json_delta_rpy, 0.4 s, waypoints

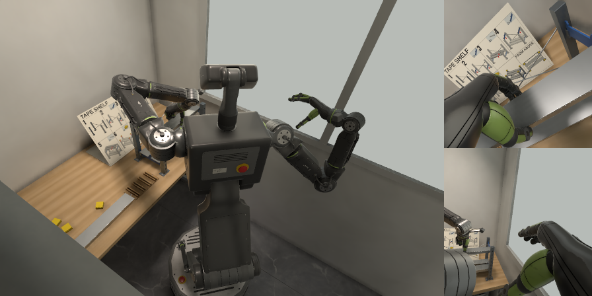R 120 -320 1246, 40 65 -64, 81 6 58, 96, tips 15 -12 123, 21 106 124, 4 106 125, -13 107 122, -28 104 102. L 443 139 995, 0 2 -100, -69 -72 -2, 52, tips 15 -14 124, 24 -80 126, 7 -81 125, -10 -43 56, -22 -42 51. Base. Camera -661 221 1863, 69 -22 -69, -23 -97 8

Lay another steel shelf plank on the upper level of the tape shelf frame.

{"right": {"position": {"x": 0.1, "y": 0.1, "z": 0.0}, "rotation": {"roll": 0.0, "pitch": -0.1, "yaw": 0.0}, "thumb": {"thumb_x": 0.0, "thumb_y": 0.1, "thumb_z": 0.0}, "index": {"index_x": 0.1, "index_y": -0.1, "index_z": 0.0}}, "left": {"position": {"x": -0.2, "y": 0.1, "z": -0.5}, "rotation": {"roll": 0.1, "pitch": 0.0, "yaw": 0.0}, "grip": 0.58, "thumb": {"thumb_x": -0.1, "thumb_y": 3.5, "thumb_z": -0.1}, "index": {"index_x": -0.1, "index_y": -3.3, "index_z": 0.0}, "middle": {"middle_x": -0.4, "middle_y": -3.3, "middle_z": 0.0}, "ring": {"ring_x": -0.1, "ring_y": 0.4, "ring_z": 0.0}, "little": {"little_x": 0.8, "little_y": 0.8, "little_z": -0.1}}}
